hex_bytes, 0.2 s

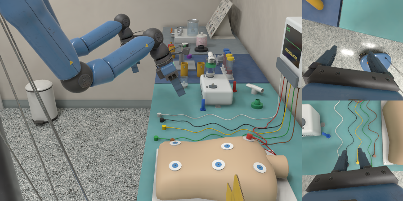R 95 484 1087, 44 90 -3, 4 -6 -100, 34. L -90 509 1456, 24 97 5, -2 6 -100, 94. Base. Camera 633, -1 43 90, 100 3 0

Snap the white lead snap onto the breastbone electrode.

68664C7FE83B8097EBA4A800800800800800800000800800800
